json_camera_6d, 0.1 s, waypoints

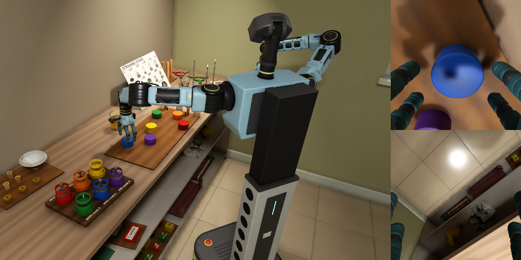R 362 -246 1699, -6 86 51, -90 18 -40, 112, tips 19 -66 131, 19 66 131, -19 66 131, -19 -66 131. L -354 32 1579, -6 86 51, -58 -44 68, 71, tips 19 44 131, 19 -43 131, -19 -43 131, -19 43 131. Base. Camera 927, 6 -86 -51
{"right": {"position": [0.362, -0.246, 1.699], "rotation": [0.431, 0.486, -0.761, -0.901, 0.176, -0.397], "gripper": 0.112, "thumb": [0.019, -0.066, 0.131], "index": [0.019, 0.066, 0.131], "middle": [-0.019, 0.066, 0.131], "ring": [-0.019, -0.066, 0.131]}, "left": {"position": [-0.354, 0.032, 1.579], "rotation": [-0.812, 0.255, -0.526, -0.581, -0.444, 0.682], "gripper": 0.071, "thumb": [0.019, 0.044, 0.131], "index": [0.019, -0.043, 0.131], "middle": [-0.019, -0.043, 0.131], "ring": [-0.019, 0.043, 0.131]}, "base": [0.000, 0.000, 0.000]}

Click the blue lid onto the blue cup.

{"right": {"position": [0.361, -0.246, 1.700], "rotation": [0.431, 0.486, -0.760, -0.900, 0.176, -0.398], "gripper": 0.112, "thumb": [0.019, -0.066, 0.131], "index": [0.019, 0.066, 0.131], "middle": [-0.019, 0.066, 0.131], "ring": [-0.019, -0.066, 0.131]}, "left": {"position": [-0.355, 0.037, 1.582], "rotation": [-0.811, 0.251, -0.528, -0.581, -0.450, 0.678], "gripper": 0.064, "thumb": [0.019, 0.040, 0.131], "index": [0.019, -0.038, 0.131], "middle": [-0.019, -0.038, 0.131], "ring": [-0.019, 0.038, 0.131]}, "base": [0.000, 0.000, 0.000]}
